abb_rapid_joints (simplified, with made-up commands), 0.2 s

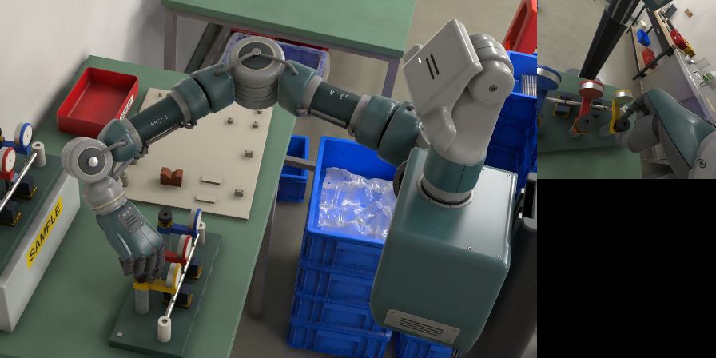R joints 94 14 -107 69 -45 88 68, 496 35 126, 0 1 -100, -94 34 0, 18, tips 15 24 125, 15 69 125, 7 44 66, -10 41 58, -22 41 53. Torso joints 716. Base. Camera 115 884 1183, 16 -73 -67, -95 -29 10
MoveAbsJ [94.3,13.5,-107.4,69.1,-44.7,88.2,68.4], v10, fine, tool0;
g_MoveTo 17.5;
Set_thumb [14.9,23.7,124.6];
Set_index [14.9,68.8,125.4];
Set_middle [6.9,43.7,66.2];
Set_ring [-9.8,41.4,58.3];
Set_little [-21.6,40.7,53.0];
Set_torso [715.9];
Set_base [0.0,0.0,0.0];

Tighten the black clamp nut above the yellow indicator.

MoveAbsJ [94.5,6.3,-108.4,63.9,-50.7,100.9,47.4], v150, fine, tool0;
g_MoveTo 17.0;
Set_thumb [14.6,23.8,124.7];
Set_index [14.8,68.3,124.9];
Set_middle [6.4,44.2,69.9];
Set_ring [-9.8,40.5,63.7];
Set_little [-21.7,40.2,55.4];
Set_base [-0.1,-0.1,0.0];
